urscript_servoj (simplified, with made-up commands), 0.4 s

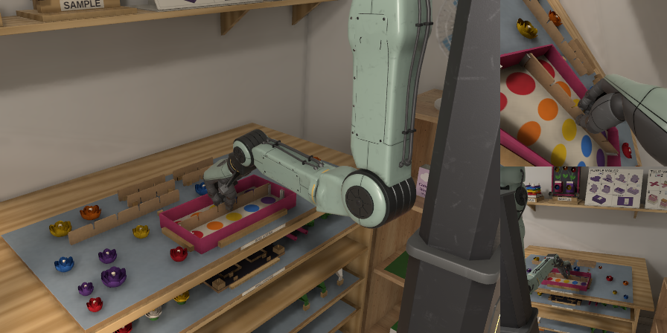R joints 11 -11 104 -11 -49 -10, 512 -116 897, 7 -30 -95, 100 -5 8, 0, tips 20 47 148, 31 64 150, 9 63 150, -14 52 67. Torso joints 824. Base. Camera -256 697 1506, 59 -70 -41, -77 -64 0
servoj([0.1973, -0.1981, 1.8151, -0.1834, -0.8512, -0.1760])
rq_move(255)
set_thumb([0.020, 0.047, 0.148])
set_index([0.031, 0.064, 0.150])
set_middle([0.009, 0.063, 0.150])
set_ring([-0.014, 0.052, 0.067])
set_torso([0.824])
set_base([0.000, 0.000, 0.0000])

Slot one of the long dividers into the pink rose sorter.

servoj([0.1974, -0.1972, 1.8045, -0.1848, -0.8414, -0.1736])
set_thumb([0.020, 0.046, 0.148])
set_index([0.031, 0.065, 0.150])
set_middle([0.009, 0.064, 0.150])
set_base([0.000, 0.000, 0.0002])
